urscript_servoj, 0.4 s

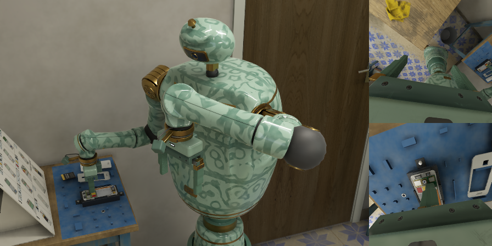R joints -15 23 24 119 78 -132 68, 260 -430 44, 0 0 -100, -46 -89 0, 0. L joints 125 47 -91 118 -104 121 -148, 367 184 436, 0 0 -100, 0 -100 0, 110. Torso joints 357. Base. Camera 1017 880 1074, -62 -64 -45, -72 69 -1
servoj([-0.2680, 0.4048, 0.4151, 2.0760, 1.3642, -2.3066, 1.1856]) # right
rq_move(255) # right
servoj([2.1886, 0.8154, -1.5910, 2.0681, -1.8106, 2.1129, -2.5816]) # left
rq_move(0) # left
set_torso([0.357])
set_base([0.000, 0.000, 0.0000])

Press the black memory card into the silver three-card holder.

servoj([-0.2639, 0.3880, 0.4200, 2.0613, 1.3408, -2.2947, 1.1565]) # right
servoj([2.1891, 0.8124, -1.5908, 2.0660, -1.8103, 2.1134, -2.5810]) # left
set_base([0.000, 0.000, 0.0001])
